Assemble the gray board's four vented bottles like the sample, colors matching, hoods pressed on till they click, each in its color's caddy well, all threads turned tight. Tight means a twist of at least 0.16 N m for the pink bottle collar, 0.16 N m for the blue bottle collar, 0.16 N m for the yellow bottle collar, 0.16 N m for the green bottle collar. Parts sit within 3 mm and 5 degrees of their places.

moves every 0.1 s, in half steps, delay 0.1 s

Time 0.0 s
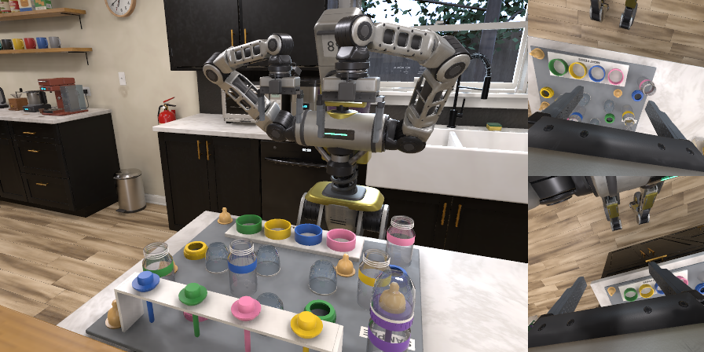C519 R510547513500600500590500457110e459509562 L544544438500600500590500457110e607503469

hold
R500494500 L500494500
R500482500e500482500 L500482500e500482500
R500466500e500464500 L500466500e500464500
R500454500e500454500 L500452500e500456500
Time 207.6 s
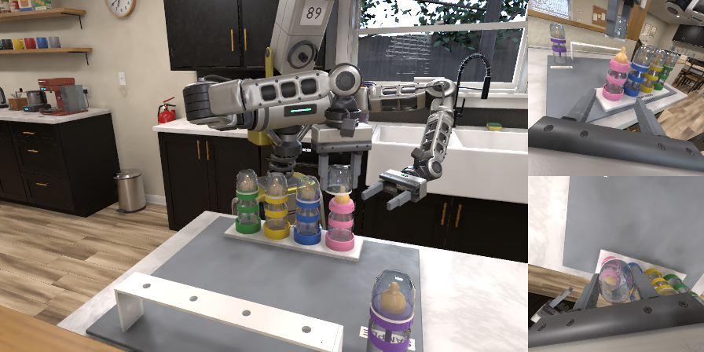C519 R538565422500600499402500482054e467523436 L566587449419517444443500582068e637532530

R524532558500476500500
R514560532500486500500
R506564510e498520496
R500542500e496512498
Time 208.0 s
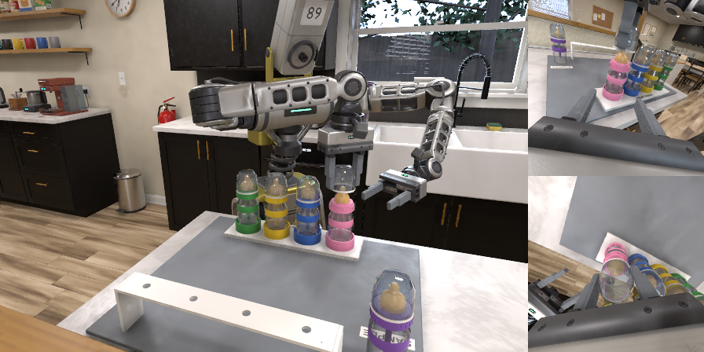C519 R542572432500600500405500468054e470524435 L566587449419517444443500582068e637532530

R500516500
R500502500
hold
hold
R500504498
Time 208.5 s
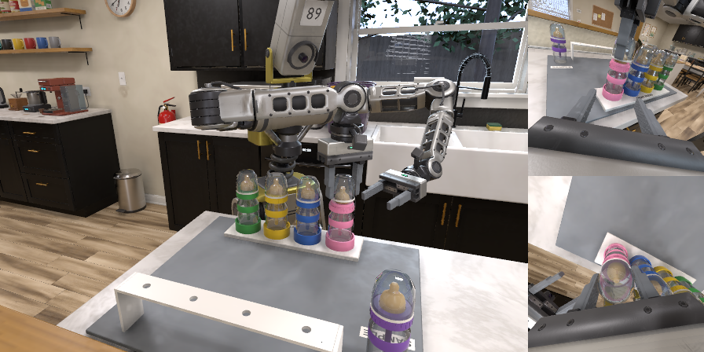C519 R542575432500600500405500468055e470526435 L566587449419517444443500582068e637532530

R500510498
R500512500
R500510500
R500508500
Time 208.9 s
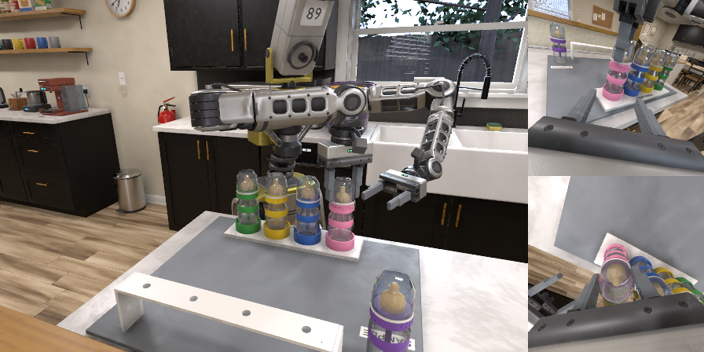C519 R542577432500600500405500468055e470526435 L566587449419517444443500582068e637532530

R500508500
R500506500
hold
hold
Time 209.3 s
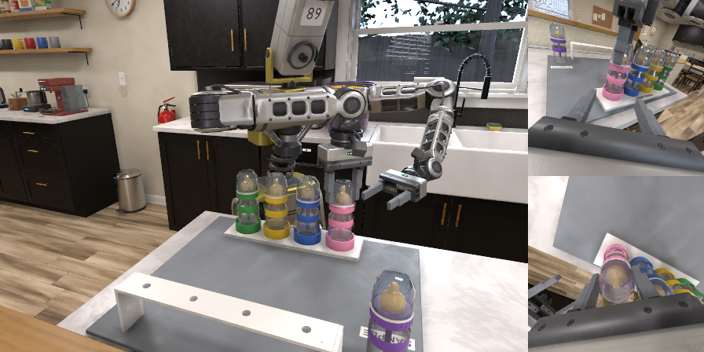C519 R542578432500600500405500468055e470527435 L566587449419517444443500582068e637532530

hold
hold
R500502500
hold
hold
R500502500500500500512
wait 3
R500512500
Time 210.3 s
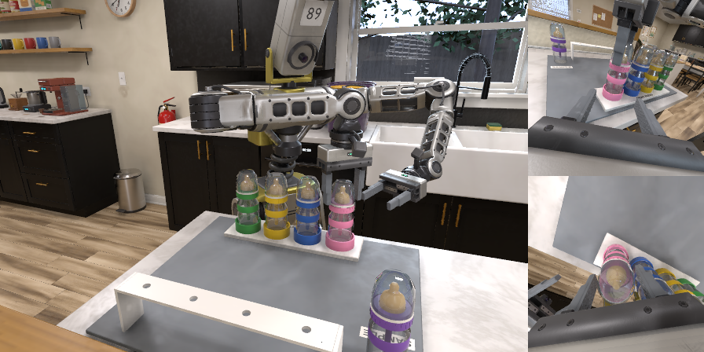C519 R542579432500600500405500468067e470527435 L566587449419517444443500582068e637532530

R500536500
R498550500502500500500
R500544500
R500536500
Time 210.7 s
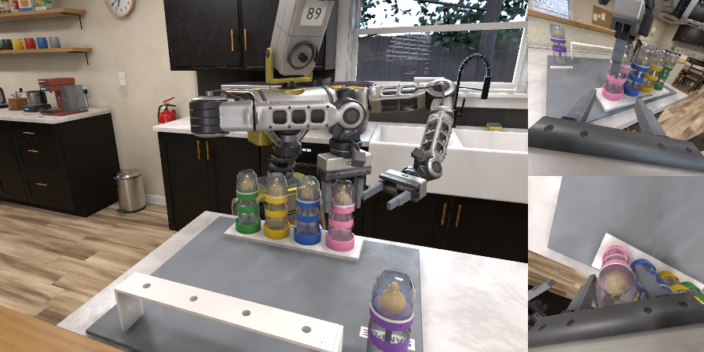C519 R542585432500600500405500469067e469530434 L566587449419517444443500582068e637532530

R500530500
R498532502
hold
hold
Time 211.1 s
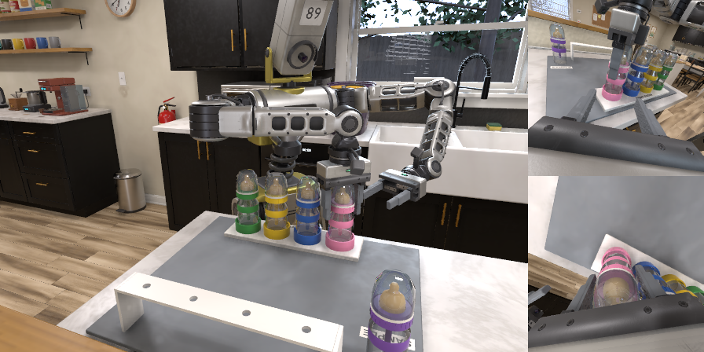C519 R542588432501600500405501469067e469532434 L566586450419517444443500582068e637532530

hold
R496502500 L510484504
R496470500 L522468512500500500540
R500430500 L528458516500500500540e510470538
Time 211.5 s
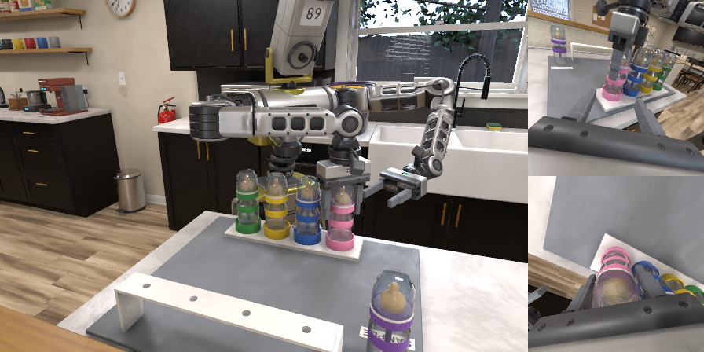C519 R541587432500600501405500468067e469532434 L568584450419517444443500582068e638531531

R502402502 L526456520500500500540
R500396502 L524458520
R496402506500500500540 L522464516
R488414532500500500540 L514478508
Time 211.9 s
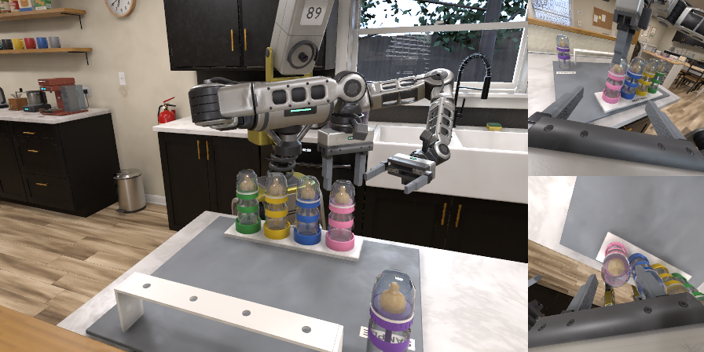C519 R542567432500600500405500468070e470524435 L573575454419517444443500582110e639525539

R478430558500500500525
R476448564 L500500500
R480462554
R488480532
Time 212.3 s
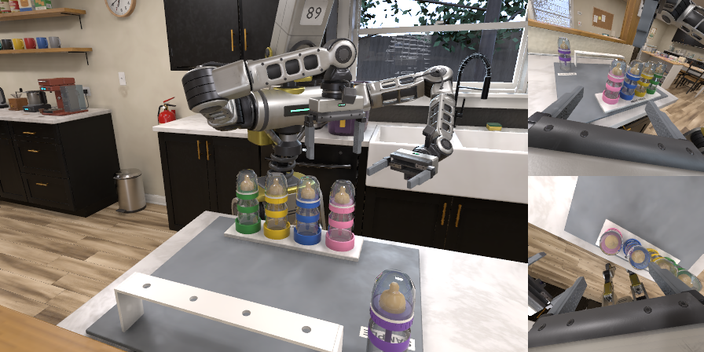C519 R537553443501600500405501468110e467516438 L574574455419517444443500582110e639522541

hold
hold
hold
hold
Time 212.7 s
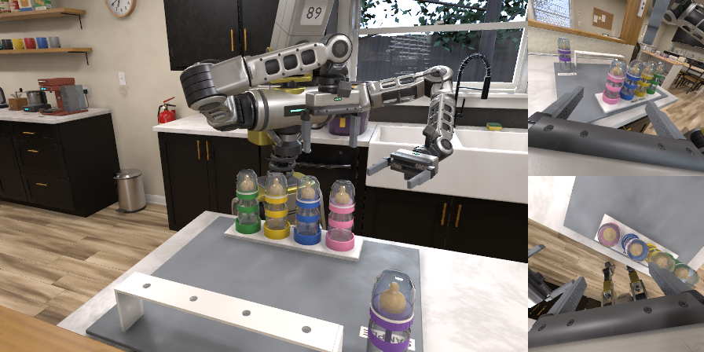C519 R536552446501600500405501468110e466515438 L574574455419517444443500582110e639522541

hold
hold
hold
hold
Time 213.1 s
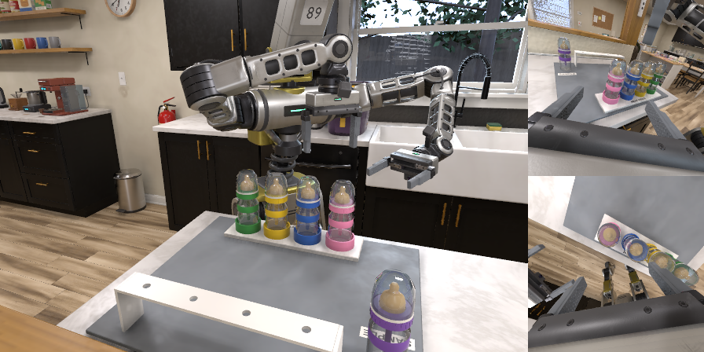C519 R536552446500600500405501468110e467515438 L574574455419517444443500582110e639522541

hold
hold
hold
hold
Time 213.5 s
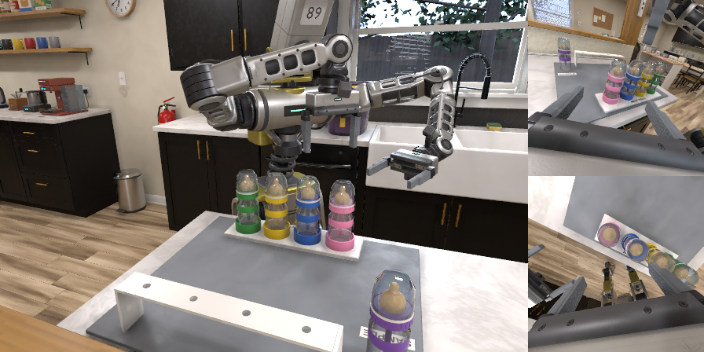C519 R536552446500600500405501468110e467515438 L574574455419517444443500582110e639522541

done
